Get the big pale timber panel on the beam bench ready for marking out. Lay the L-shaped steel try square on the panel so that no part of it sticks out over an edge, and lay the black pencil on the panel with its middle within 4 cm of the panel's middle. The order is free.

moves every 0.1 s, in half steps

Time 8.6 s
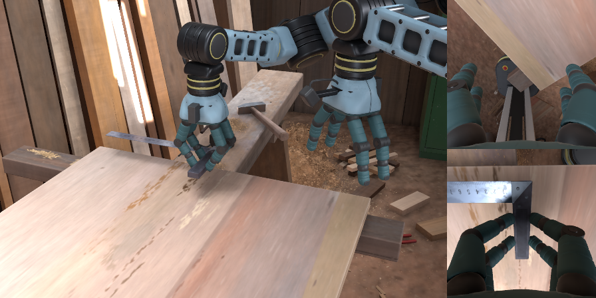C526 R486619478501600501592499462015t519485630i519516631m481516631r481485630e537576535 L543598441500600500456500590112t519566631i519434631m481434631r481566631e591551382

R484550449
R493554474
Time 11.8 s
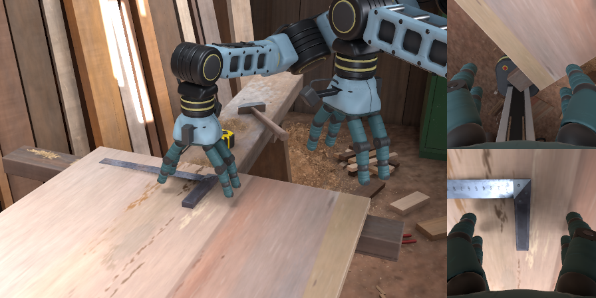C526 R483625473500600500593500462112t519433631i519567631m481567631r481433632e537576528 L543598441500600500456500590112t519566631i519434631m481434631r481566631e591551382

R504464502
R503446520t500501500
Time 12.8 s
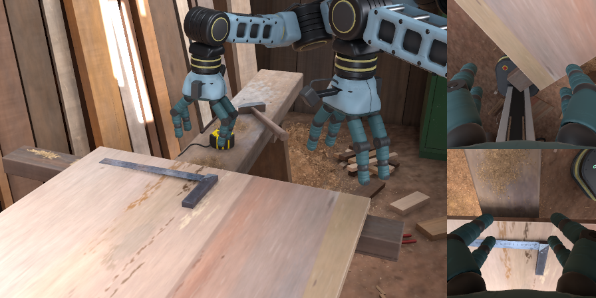C526 R485617510496600501593504464069t519458627i519543628m481544630r481455630e544573558 L543598441500600500456500590112t519566631i519434631m481434631r481566631e591551382

R508506624t500516483i500483483m500483483r500517483
R506508623504498502500t500513487i500486485m500485484r500515484
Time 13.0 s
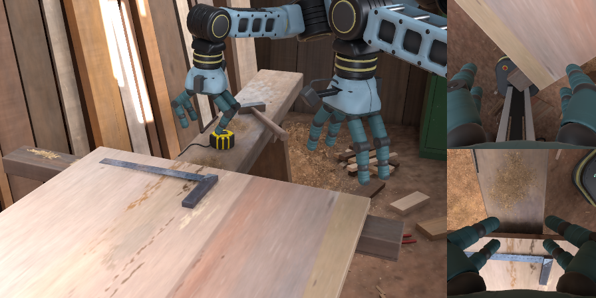C526 R485618522495600501593505464048t519469616i519533618m481535620r481465620e547570565 L543598441500600500456500590112t519566631i519434631m481434631r481566631e591551382

R506508623503498504500t500509491i500490489m500488488r500512488
R508506624t500508495i500491493m500491492r500509492
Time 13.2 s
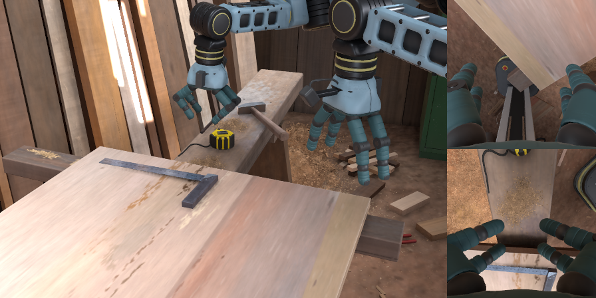C526 R485619533494600502593506465037t519474611i519527612m481528613r481472613e551565572 L543598441500600500456500590112t519566631i519434631m481434631r481566631e591551382

R508506624t500509497i500492496m500492495r500508495
R508506624501498503500t500510499i500490498m500492497r500508497
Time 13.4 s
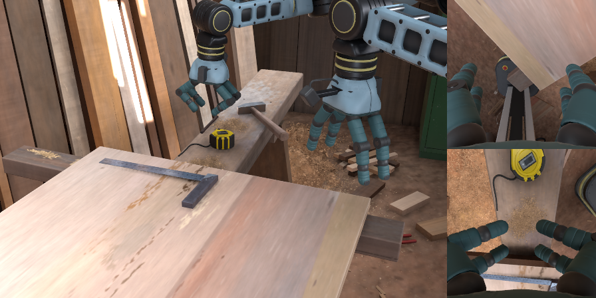C526 R485619544494600502594507465027t519480609i519523610m481523610r481477610e555559578 L543598441500600500456500590112t519566631i519434631m481434631r481566631e591551382

R508506624503498504500t500505500i500494499m500491499r500509499
R508506624t500504500i500495499m500494499r500506499
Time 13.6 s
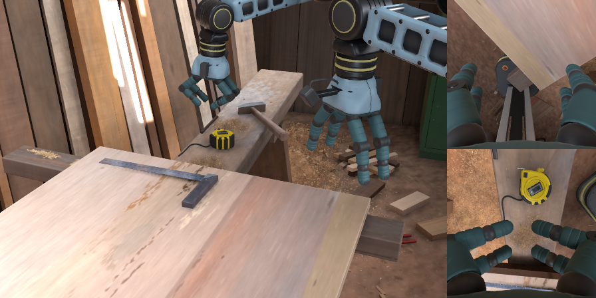C526 R486620556493600502594508466019t519484609i519518609m481519609r481481609e558550583 L543598441500600500456500590112t519566631i519434631m481434631r481566631e591551382

R509504622503498504500t500501500i500498500m500497500r500503500
R508504624t500504499i500495498m500497498r500503498
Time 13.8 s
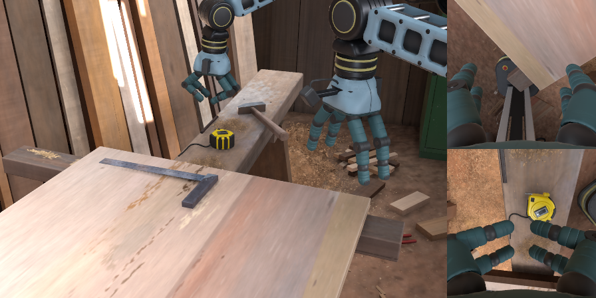C526 R486621567492600503594509467016t519485609i519517609m481517609r481483609e559539584 L543598441500600500456500590112t519566631i519434631m481434631r481566631e591551382

R507504625502500505500t500501500i500499500m500499500r500501500
R507514621502500505500i500499500m500498500r500502500
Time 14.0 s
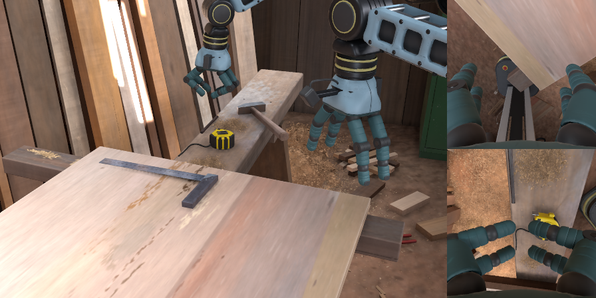C526 R486622578490599503594510467013t519486609i519515608m481516608r481484608e560533584 L543598441500600500456500590112t519566631i519434631m481434631r481566631e591551382

R508526615i500500501m500499501
R508544592503498504500t500499500
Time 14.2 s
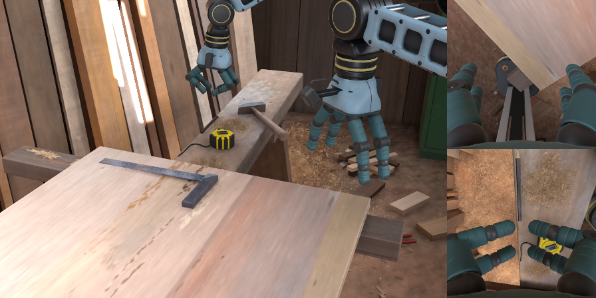C526 R486625588489599503594511467014t519486609i519515609m481515609r481485609e560533584 L543598441500600500456500590112t519566631i519434631m481434631r481566631e591551382

R506560566
R506566537
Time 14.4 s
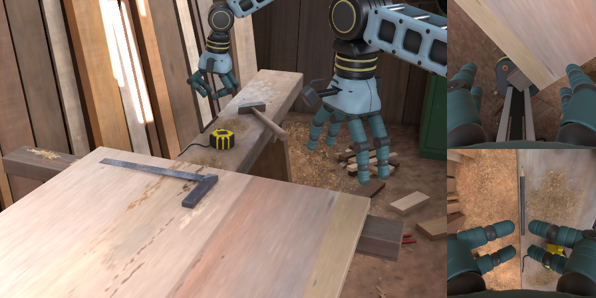C526 R487630594488599503594512468014t519485609i519515609m481515609r481485609e560537584 L543598441500600500456500590112t519566631i519434631m481434631r481566631e591551382

R505560516
R505542503
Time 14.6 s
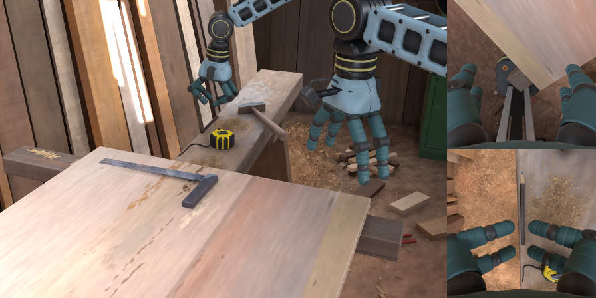C526 R487636596488599503594512468014t519485609i519515609m481515609r481485609e560543584 L543598441500600500456500590112t519566631i519434631m481434631r481566631e591551382

hold
R504504497502500501500
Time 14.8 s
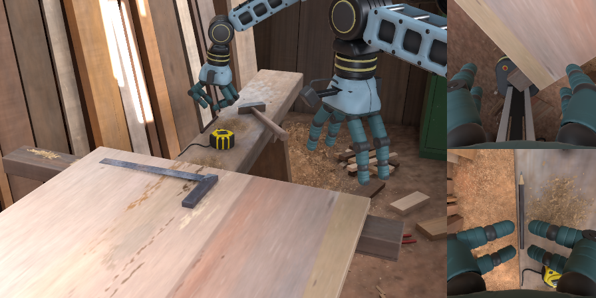C526 R487637596488599503594512468014t519485609i519515609m481515609r481485609e560545584 L543598441500600500456500590112t519566631i519434631m481434631r481566631e591551382

hold
hold
hold
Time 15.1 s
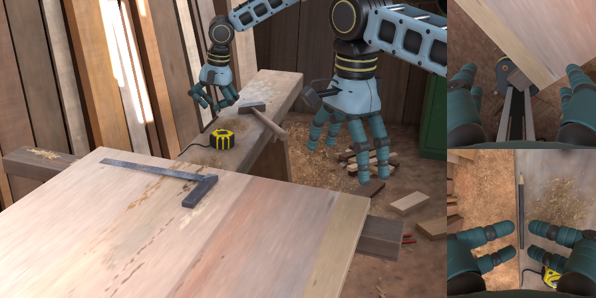C526 R487637595488599504594512468014t519485609i519515609m481515609r481485609e560545584 L543598441500600500456500590112t519566631i519434631m481434631r481566631e591551382

hold
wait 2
R498514490
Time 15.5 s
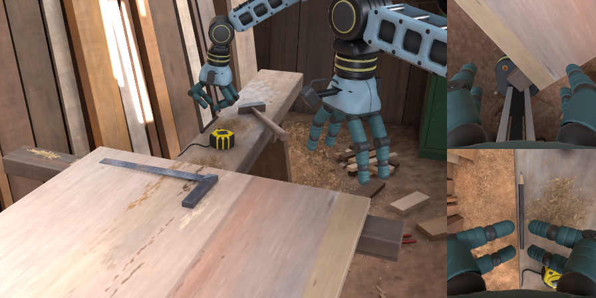C526 R487637595488599504594512468014t519485609i519515609m481515609r481485609e560545584 L543598441500600500456500590112t519566631i519434631m481434631r481566631e591551382

R495534484501500503500
R493550487
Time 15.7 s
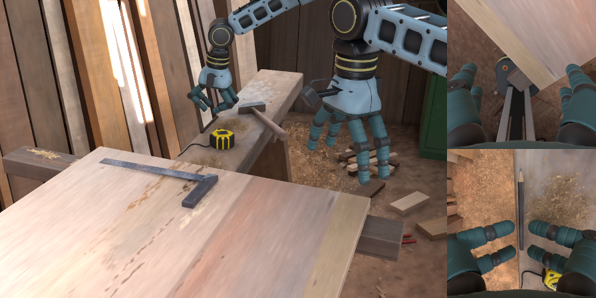C526 R486640594488599504594513468014t519485609i519515609m481515609r481485609e560548584 L543598441500600500456500590112t519566631i519434631m481434631r481566631e591551382

R494554495
R498544499501500503500
